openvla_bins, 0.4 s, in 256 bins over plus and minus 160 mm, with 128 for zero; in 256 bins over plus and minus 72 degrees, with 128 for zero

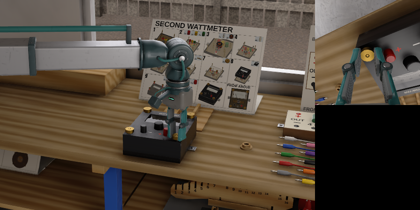R 53 77 1447, 0 93 38, -78 -24 58, 22. Base. Camera 702, 1 -93 -38

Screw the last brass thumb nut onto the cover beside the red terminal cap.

128 128 128 128 134 130 99 128 128 128
